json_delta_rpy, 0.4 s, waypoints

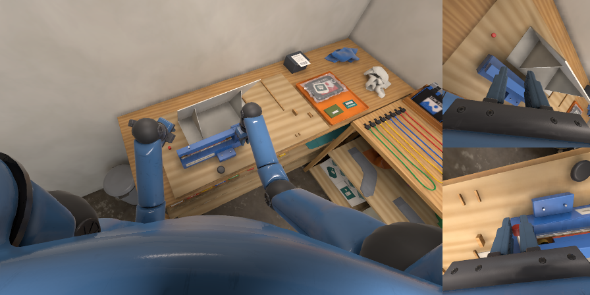R 544 -69 928, 0 0 -100, -50 87 0, 17. L 470 249 1073, 50 5 -87, 79 -43 43, 32. Base. Camera 93 5 1711, 46 4 -89, 9 -100 0

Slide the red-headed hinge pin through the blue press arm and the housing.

{"right": {"position": {"x": 19.1, "y": 11.2, "z": 0.9}, "rotation": {"roll": 0.0, "pitch": -0.1, "yaw": 0.0}, "grip": 0.01}, "left": {"position": {"x": 0.6, "y": 0.2, "z": -0.4}}, "base": {"forward": 0.0, "left": 0.1, "turn_left": 0.0}}
